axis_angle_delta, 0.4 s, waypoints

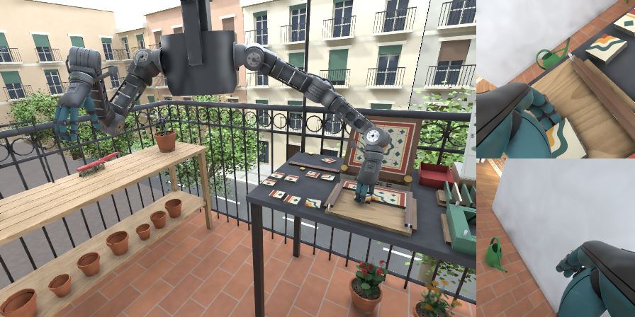R 557 -243 375, 0 0 -100, 100 0 0, 96, tips 15 -12 123, 21 106 124, 4 106 125, -13 107 122. L 353 660 37, -16 9 -98, -86 47 19, 59, tips 16 -10 124, 24 -83 125, 6 -83 125, -10 -44 56. Base. Camera 1209 273 533, -93 -10 -36, -8 99 -6

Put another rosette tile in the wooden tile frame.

right position: 0.0 0.0 -0.1
left position: -2.0 1.2 0.1; rotation: 0.17 0.95 0.25 0.7; gripper: 6.3; thumb: 0.0 0.2 0.0; index: 0.0 -0.2 0.0; middle: 0.0 -0.2 0.0; ring: 0.0 0.3 1.0
base: 0.0 0.0 0.0
